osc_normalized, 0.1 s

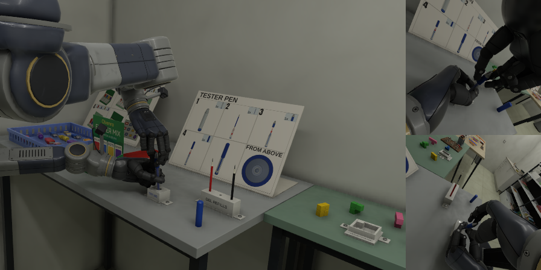R 519 5 972, 6 -7 -100, -16 -99 6, 13, tips 14 33 124, 24 60 125, 6 61 125, -10 42 57, -21 40 53. L 522 -11 917, 10 -96 -26, -99 -11 0, 0, tips 18 -44 121, 18 -48 122, 7 -45 62, -10 -43 55, -22 -42 51. Base. Camera -91 -660 1248, 75 63 -22, 65 -75 8

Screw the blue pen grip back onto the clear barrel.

[-0.003, -0.001, 0.000, -0.012, 0.017, 0.261, 0.72, 0.007, -0.001, 0.000, 0.000, 0.000, 0.000, 0.000, 0.000, 0.000, 0.000, -0.001, 0.012, 0.000, 0.000, 0.000, 0.000, 0.000, 0.000, 0.000, 0.000, 0.000, 1.00, 0.000, 0.000, 0.000, 0.000, 0.000, 0.000, 0.000, 0.000, 0.000, 0.000, 0.000, 0.000, 0.000, 0.000, 0.000, 0.000, 0.000, 0.000]
